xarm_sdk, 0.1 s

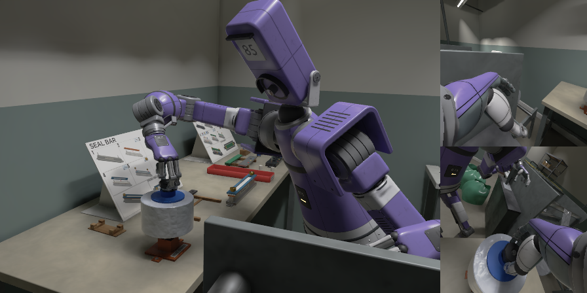R 411 -127 209, 0 -1 -100, -17 99 -1, 42, tips 15 19 124, 24 76 125, 6 75 125, -10 40 65. L 199 403 214, 37 -59 -72, -93 -28 -24, 81, tips 15 1 124, 24 -95 126, 6 -95 125, -10 -40 66. Base. Camera 646 804 533, -38 -90 -22, -92 38 2
right.set_servo_cartesian([411.1, -127.0, 209.1, -179.6, 0.0, -170.2])
right.set_gripper_position(372)
right.move_thumb(14.6, 18.6, 124.4)
right.move_index(23.9, 76.1, 125.3)
right.move_middle(6.0, 75.0, 125.3)
right.move_ring(-10.0, 40.3, 64.6)
left.set_servo_cartesian([199.3, 402.7, 213.6, -161.2, -40.8, -85.6])
left.set_gripper_position(714)
left.move_thumb(14.9, 1.0, 124.4)
left.move_index(23.6, -94.7, 125.6)
left.move_middle(6.2, -94.7, 125.3)
left.move_ring(-9.9, -39.9, 65.7)
base.move(0.0, 0.0, 0.0)

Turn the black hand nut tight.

right.set_servo_cartesian([411.1, -126.7, 208.5, -179.6, 0.0, -192.5])
right.set_gripper_position(231)
right.move_thumb(16.6, 37.9, 120.5)
right.move_index(22.8, 66.5, 124.4)
right.move_middle(5.9, 63.7, 122.5)
right.move_ring(-10.0, 40.3, 61.7)
left.set_servo_cartesian([199.3, 402.6, 213.7, -161.2, -40.8, -85.6])
left.move_thumb(14.8, 0.9, 124.4)
left.move_index(23.6, -94.5, 125.6)
left.move_middle(6.0, -95.3, 125.3)
left.move_ring(-9.9, -39.8, 65.7)
